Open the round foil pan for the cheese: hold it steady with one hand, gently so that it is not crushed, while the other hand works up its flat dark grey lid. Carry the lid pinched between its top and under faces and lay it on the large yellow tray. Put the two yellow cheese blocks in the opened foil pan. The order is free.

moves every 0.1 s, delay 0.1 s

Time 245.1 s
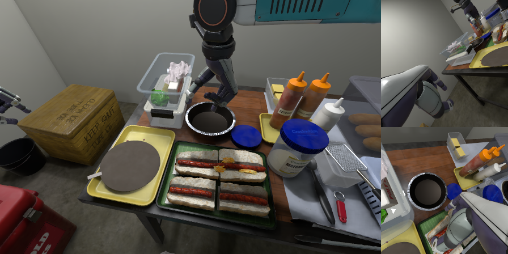C545 R509568340450585483580553528041t515507622i515590622m506537587r491531578l482532570e579505294 L382575334525593525435536433010t515473622i515432623m506464587r491469578l481468570e366541229

R546492528502495496500
R545492528502495497500t500501500i500497501
R542493526501495497500t500499500i500499500
R526495516501497498500t500503500i500494501m500499499r500500499l501500500
R508498505t500499500i500499500r499500500
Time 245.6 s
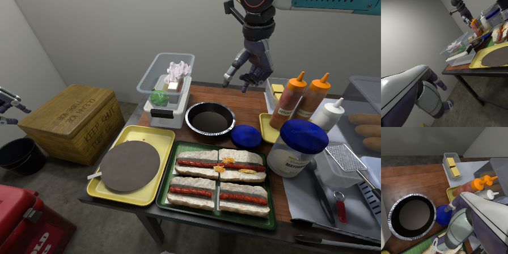C545 R533564355457588480580548537039t515507622i515587623m506537587r491531578l482532570e586506291 L382575334525593526435536433010t515473622i515432623m506464587r491469578l481468570e366541228

Rt500501500i500499500r499500500
R499500499500500499500t500505499i500494500m500500499r500500499
R500500499t500501500i500501500m500501501r501500500l500501501
hold
R500498500 L500499500
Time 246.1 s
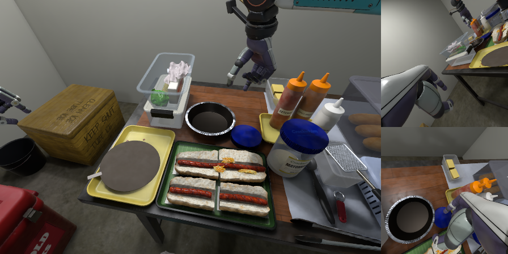C545 R534564355458588480580547537034t515510622i515584623m506536586r492531578l482532570e586506291 L382575334525593525435536433010t515473622i515432623m506464587r491469578l481468570e366541228

Re500500499 L500498500e500505500
Le501511499
R500499499r499500499e502506500 Le501513500
Re502508500 L500498499e501512500
Re502510501 Le500515501
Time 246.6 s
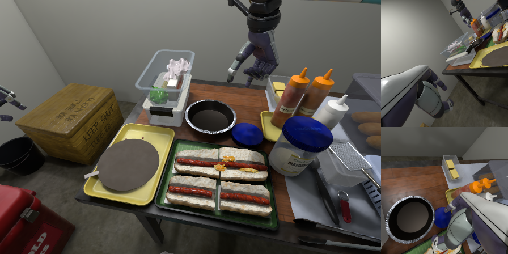C545 R533558354458588480580547537037t515509622i515586623m506537587r491531578l482533571e586503290 L381570333525593526435536433010t515473622i515432623m506464587r491469578l481468570e366541228

Re502511501 Le500517502
Re501511501 Le501518503
Re501511501 Le501519503
Re501511501 Le501518503
R500500500e501511502 L500500500e501516503
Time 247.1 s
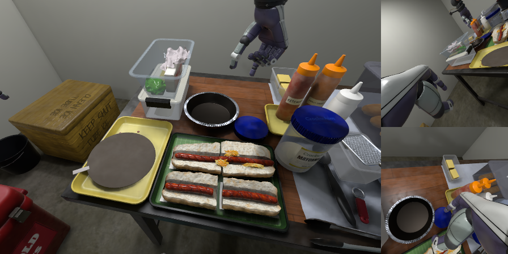C545 R533548350458588480580547537037t515509622i515586623m506537587r491532578l481533571e586497287 L381559329525593526435535433010t515473622i515432623m506464587r491469578l481468570e365538225

Re501509502 Le500514503
Re500508501 Le500511503
R500501500
L501500500e500505502
hold
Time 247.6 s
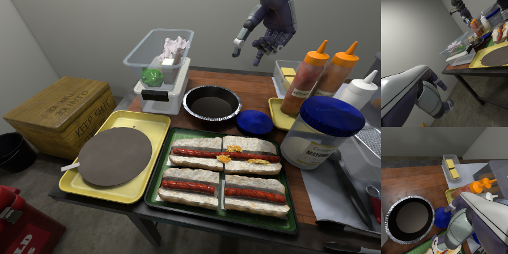C545 R532540348458588480580547537037t515509622i515586623m506537587r491532578l481533571e586494285 L380551327525593526435536433010t515473622i515432623m506464587r491469578l481468570e365537224

hold
hold
R500501499
hold
hold
Re498488495
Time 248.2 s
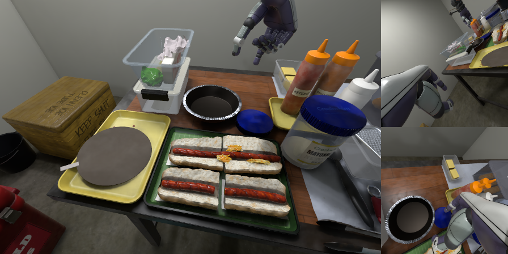C545 R532540348458588480580547537037t515509622i515586623m506537587r491532578l481533571e586494285 L380551327525593526435536433010t515473622i515432623m506464587r491469578l481468570e365537224

Re494478492
Re492476491
Re491479492
Re489478491 L500500500
Re487477491
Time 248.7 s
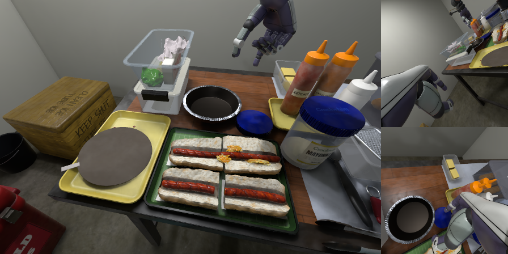C545 R532541348458588480580547537037t515509622i515586623m506537587r491532578l481533571e582483281 L380552327525593525435535433010t515473622i515432623m506464587r491469578l481468570e365537225

Re489482493
hold
hold
hold
hold
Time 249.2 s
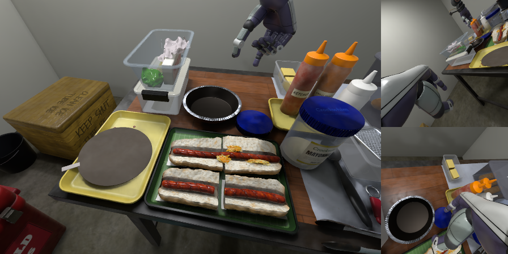C545 R532541348458588480580547537037t515509622i515586623m506537587r491532578l481533571e579478279 L380552327525593525435535433010t515473622i515432623m506464587r491469578l481468570e365537224

R516502510502499496500
R533506521503497492500
R539507525504497490500
R538507525504497490500e503512507
R538506525505497490500e503513508
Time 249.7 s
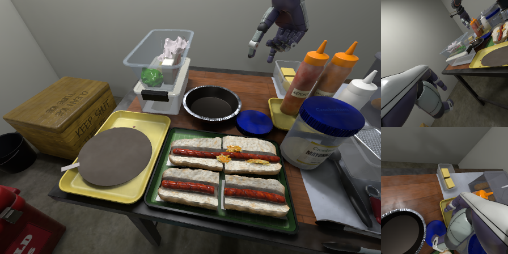C545 R546543357469593483583536542037t515509622i515586623m506537587r491532578l481533571e579481281 L380552327525593525435536433010t515473622i515432623m506464587r491469578l481468570e365537224

R539507525505497490500e505516508
R539507525505497489500e505518509
R539508525504497489500e502516508
R538507525504497490500e501516508
R536508524505497491500e504519508
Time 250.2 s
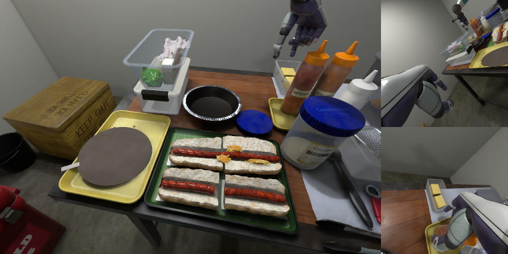C545 R570548373490599489586514550037t515509622i515586623m506537587r491532578l481533571e581491287 L380552327525593526435536433010t515473622i515432623m506464587r491469578l481468570e365537225

R535513522504498492500e502518507
R533517519503499493500
R527521516503499495500
R522524513
R520527510e505525506 Le500499500
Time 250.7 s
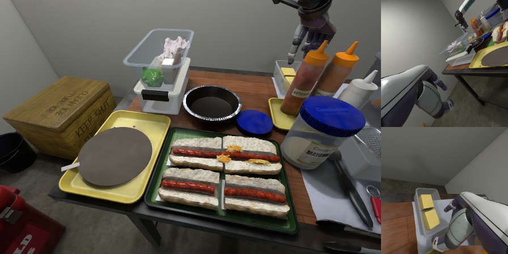C545 R586558383500600494585503552037t515509622i515586623m506537587r491532578l481533571e582502291 L380552327525593526435536433010t515473622i515432623m506464587r491469578l481468570e365537225

R518526509
R511517505
hold
hold
hold
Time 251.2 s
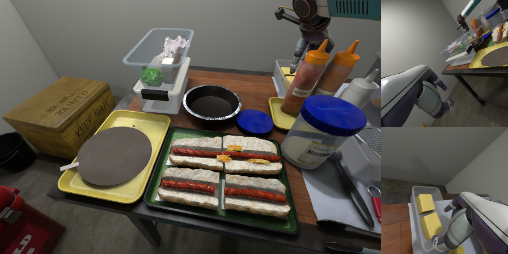C545 R591564385500600494585503553037t515509622i515586623m506537587r491532578l481533571e583508292 L380551327525593526435536433010t515473622i515432623m506464587r491469578l481468570e365537224

R501509502499502495500t500499500i499501500
R501518504499504491500
R500523503499503494500i500501500
R500520501
R501515499500501499500
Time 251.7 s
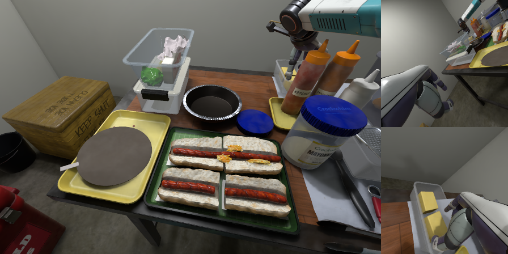C545 R592573386508599493587497549038t515508622i515587623m506537587r491532578l481533571e578513295 L380552327525593525435536433010t515473622i515432623m506464587r491469578l481468570e365537224

R499511500
R499511500t501499500
R500509499
R500505499
hold
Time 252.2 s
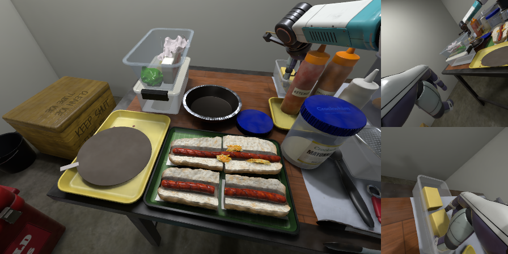C545 R592578386509599493587496549039t515508622i515587623m506537587r491532578l481533571e578516296 L380552327525593526435536433010t515473622i515432623m506464587r491469578l481468570e365537224

Rt501499499
hold
Ri500497500
Rt500498500i500494500
Ri500491500
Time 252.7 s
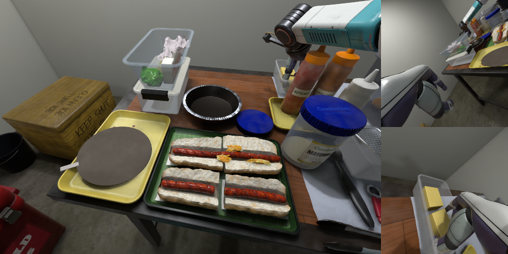C545 R592578386509599493587496549038t515507621i515584623m506537587r491532578l481533571e578516296 L380552327525593525435536433010t515473622i515432623m506464587r491469578l481468570e365537224

Ri500490500
Rt500502500i500494500m500500499l501500500
Rt500511500i500490500m500498497r500499497l501499498
Rt501518499i501484499m500498496r501499496l502499496
Rt501518499i502483498m500498496r500499496
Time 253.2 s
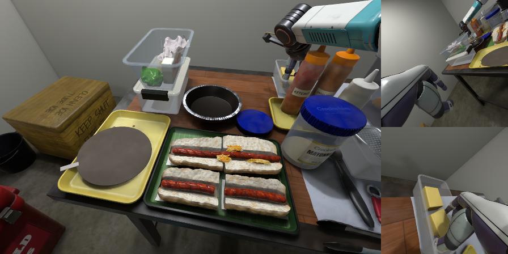C545 R592578386509599493587496549029t515510622i515574623m506535584r491531576l482532568e578516296 L380552327525593525435536433010t515473622i515432623m506464587r491469578l481468570e365537224

Rt501520497i502480497m500498496r500499496l502500496
Rt501521496i502480496m500498496r500499496l502499496
Rm500499496r500499496l501499496
Rm500499496r500499496l501499496
R501500500m500499496r500499496l501500496
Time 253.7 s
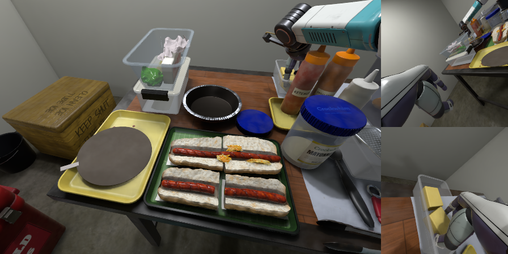C545 R592578386509599493587496549026t515513622i515574623m506533578r492529570l483530561e578516296 L380552327525593525435536433010t515473622i515432623m506464587r491469578l481468570e365537224

R501499500i502479496m500499496r500499496
R500493500t502518496m501499496r500499496l500500498
R500487500m501499496r500500496l500500498
R500483500
R500481499m500500497r500500497l500501499
R500477499t501519496i503480496r500500497
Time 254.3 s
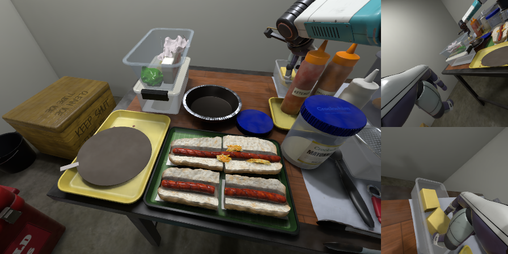C545 R592573386509599493587496549023t516514622i515572623m507531572r492528566l483530557e578513295 L380552327525593525435536433010t515473622i515432623m506464587r491469578l481468570e365537224

R500472500
R500469500
R500471500
R501481499
hold
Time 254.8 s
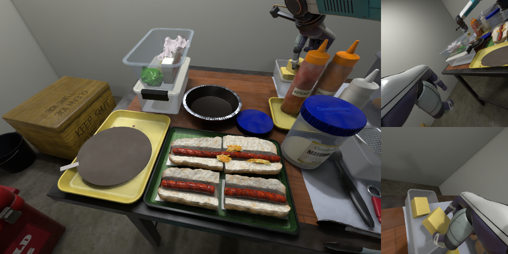C545 R592560386509599493587496549023t516514622i515572623m507532570r492528564l483531556e577508295 L380552327525593525435536433010t515473622i515432623m506464587r491469578l481468570e365537224

hold
R500499500
hold
R497499499500498500500
R485499496500492500500
R473497493500485500500e515483489
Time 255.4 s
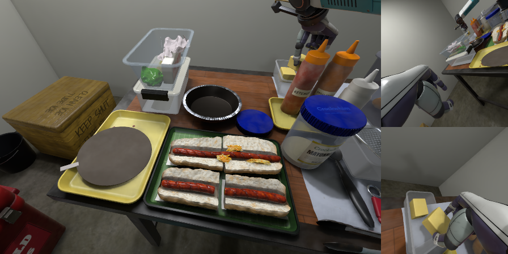C545 R591558386509599493586496551023t516514622i515572623m507532570r492528564l483531556e579506293 L380552327525593525435535433010t515473622i515432623m506464587r491469578l481468570e365537224

R466496491500482500500e515482488 Le500504501
R466496490500482500500e512485489
R466499491500482501500t500518496m500501499e512490490
R465496492500481501500e508490492
R466496491500481501500
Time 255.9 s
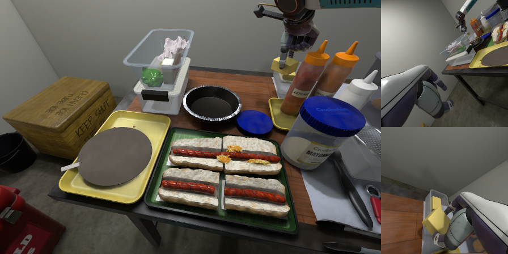C545 R573558381511599497564496576023t515514622i515572623m507532570r492528564l483531556e586499288 L380552327525594525435535433010t515473622i515432623m506464587r491469578l481468570e365538225

R465497491500482500500
R466498491500482500500
R465497490500482501500
R464498489500482501500e501494497
R462500489500481500500
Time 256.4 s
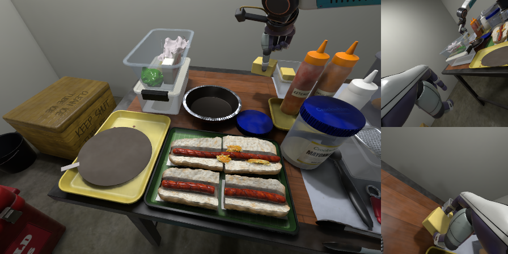C545 R555557377511599500537495593023t515514622i515572623m507532569r492528564l483531556e588497286 L380552327525593525435535433010t515473622i515432623m506464587r491469578l481468570e365538225

R459502488500481500500
R457504486499482500500
R455506484499483501500e493500504
R454507483500483501500e492499504
R454508483500483500500e491501505
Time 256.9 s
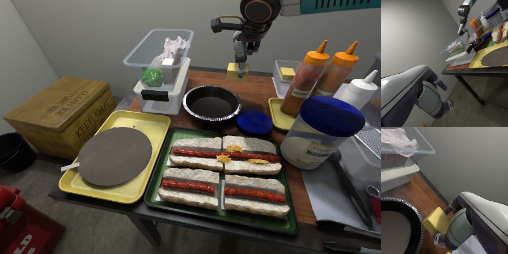C545 R533559370511599504504496600023t514514622i515572623m507532569r492528564l483531556e586496287 L380552327525593525435535433010t515473622i515432623m506464587r491469578l481468570e365538225

R457508484500484500500e489503507
R474505491500491501500e493501504
R491500497500497501500
R501499499
hold
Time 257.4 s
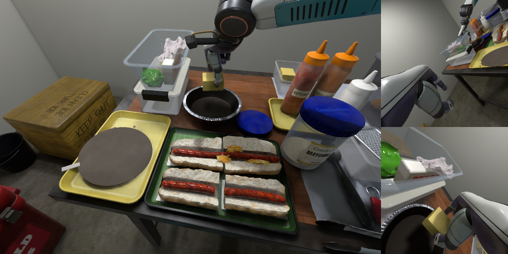C545 R516562364510599506482495598023t514514622i515572623m507532569r492528564l483531556e581497289 L380552327525593526435536433010t515473622i515432623m506464587r491469578l481468570e365538225

R501501500
R500509500
R499520499
R499526499
R500525499
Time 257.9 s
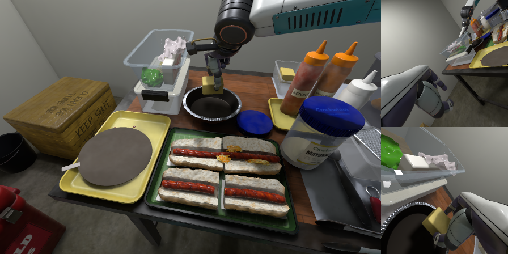C545 R516567364509599506482496598023t514514622i515572623m507532569r492528564l483531556e581499290 L380552327525593525435536433010t515473622i515432623m506464587r491469578l481468570e365538225

R500520499
R500515500e498506503
R500510500
R500507499
R500504499
